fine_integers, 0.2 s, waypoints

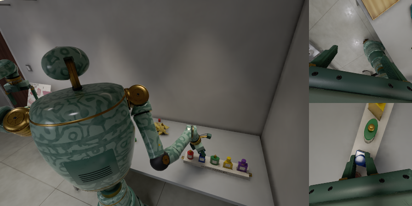R -24 -600 93, -8 -40 -91, -98 19 0, 22. L 430 392 504, 0 0 -100, 0 -100 0, 110. Base. Camera -648 -137 899, 84 -23 -49, -31 -95 -8
-2386,-59968,9265,17767,-21499,3815,2228,42956,39167,50364,31385,24,-35,11000,0,0,0

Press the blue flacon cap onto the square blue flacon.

-2373,-59962,9099,17777,-21531,3769,0,42955,39031,50427,31399,23,-38,11000,4,-3,1
